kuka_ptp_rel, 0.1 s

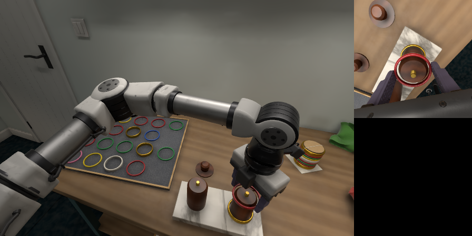R joints 3 100 85 96 79 94 -59, 563 -411 119, 0 1 -100, -66 -75 -1, 67. Torso joints 583. Base. Camera 285 -335 538, 75 29 -60, 34 -94 -2

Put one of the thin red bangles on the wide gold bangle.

PTP_REL {A1 -0.07, A2 -0.99, A3 1.16, A4 0.51, A5 1.12, A6 -1.08, A7 -0.24}
GRIP(61.6)
